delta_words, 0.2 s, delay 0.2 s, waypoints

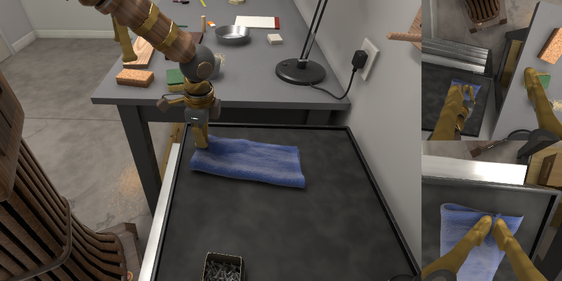R -30 449 486, 1 100 0, 24 0 97, 3. L -196 236 570, 0 100 0, -39 0 92, 100. Camera 1353, -1 68 73, 100 2 0

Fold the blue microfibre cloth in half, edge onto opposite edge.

R right 6 up 15 away 19 tipaway 0 close 1 L right 1 up 1 tipaway 0
